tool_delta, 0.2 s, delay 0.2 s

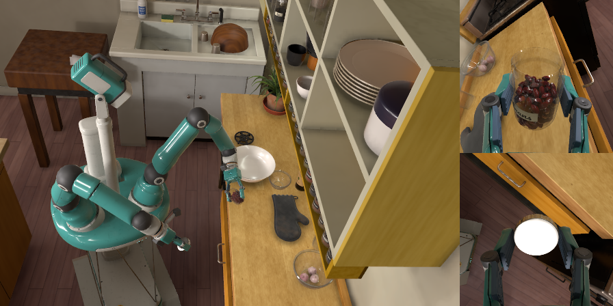R -49 1400 936, 61 78 15, 61 -35 -71, 54. L 170 1444 1227, 16 35 -92, -83 56 7, 53. Camera 1585, 7 69 72, 100 -10 0

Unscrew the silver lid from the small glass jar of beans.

R500500500500500500491 L436456409517495502491
